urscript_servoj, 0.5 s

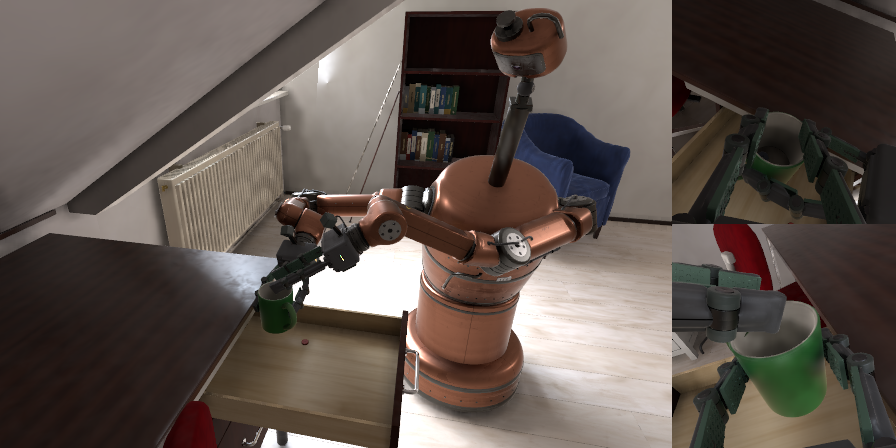R joints -6 79 50 113 -118 43 -153, 731 -535 181, 93 -8 -35, -9 -100 0, 76. L joints 123 -14 -31 45 55 -56 -1, 727 -520 255, 23 -84 -50, -97 -26 0, 40. Torso joints 17. Camera 1453 -246 742, -89 -18 -42, -20 98 1
servoj([-0.1119, 1.3857, 0.8667, 1.9731, -2.0638, 0.7434, -2.6634]) # right
rq_move(115) # right
servoj([2.1434, -0.2375, -0.5476, 0.7854, 0.9606, -0.9703, -0.0217]) # left
rq_move(182) # left
set_torso([0.017])

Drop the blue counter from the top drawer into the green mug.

servoj([-0.1125, 1.3850, 0.8708, 1.9745, -2.0627, 0.7448, -2.6638]) # right
rq_move(130) # right
servoj([2.0766, -0.1377, -0.5721, 1.0356, 0.9716, -1.1898, 0.0597]) # left
